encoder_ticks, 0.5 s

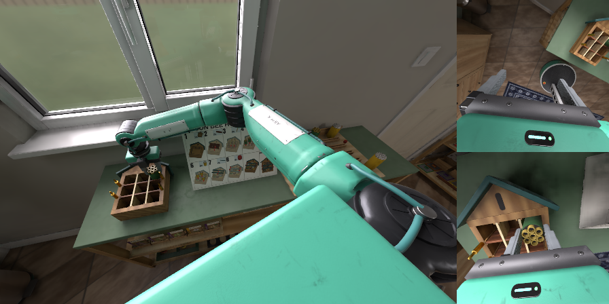R joints 87 5 -101 75 -90 78 -94, 615 67 109, 0 0 -100, -28 -96 0, 44. L joints -12 119 22 97 119 -94 17, 492 507 442, 0 0 -100, 0 -100 0, 110. Torso joints 645. Base. Head -28 48. Camera 125 -35 654, 59 -32 -74, -48 -88 0
3035,2110,894,2903,1021,2932,981,44,1913,3402,2301,3155,3405,978,2243,110,645,0,0,2048,1724,2592

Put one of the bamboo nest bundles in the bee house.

3022,2107,886,2897,1011,2919,981,36,1913,3402,2301,3155,3405,978,2243,110,645,0,0,2048,1725,2592
